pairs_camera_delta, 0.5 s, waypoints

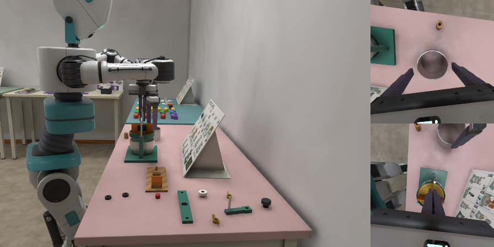R -210 -24 1392, -4 97 22, 99 1 11, 3. L -195 4 1644, -4 97 23, -36 -22 91, 128. Base. Camera 474, 4 -97 -23

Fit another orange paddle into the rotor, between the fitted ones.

R: position x=-1 y=+12 z=+2 grip=-3 | L: rotation rx=+0.1 ry=+0.0 rz=-0.1
